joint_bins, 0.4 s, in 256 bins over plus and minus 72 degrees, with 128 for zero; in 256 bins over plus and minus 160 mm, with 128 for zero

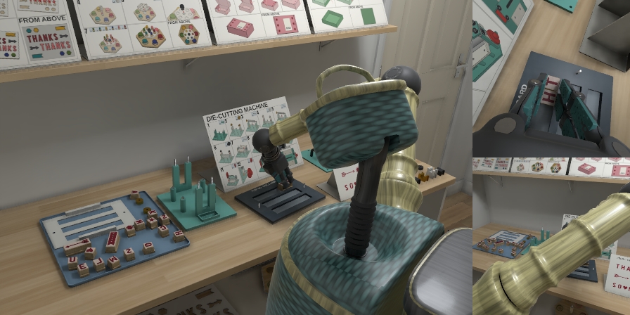R joints 149 53 7 109 -93 -75 -46, 630 -624 50, -7 -52 -85, -99 15 -1, 26. Torso joints 529. Camera -225 672 914, 58 -68 -45, -75 -66 3

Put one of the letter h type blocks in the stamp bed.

128 128 128 128 128 128 128 82 128
